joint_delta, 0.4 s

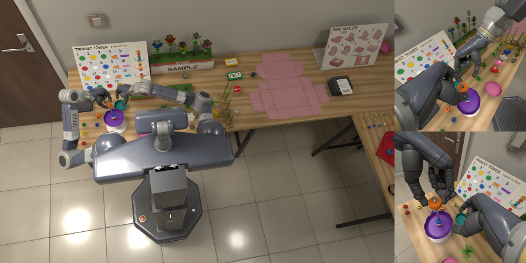R joints 2 64 -69 85 49 -64 54, 459 189 233, -21 36 -91, 87 50 0, 23, tips 15 20 125, 15 73 126, 7 43 74, -10 40 66, -22 39 59. L joints 71 54 -55 102 87 -94 -2, 428 247 275, -21 -37 -91, -87 50 0, 16, tips 16 -23 125, 15 -64 125, 6 -44 67, -10 -41 60, -21 -41 54. Torso joints 591. Base. Camera -390 35 1685, 38 -15 -91, -17 -98 8

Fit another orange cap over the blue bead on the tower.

R500501500500501499500499t500500500i500500500m500500500r500500500l500500500 L543390432477414539396485t500494499i500505499m500500500r500500500l500500500
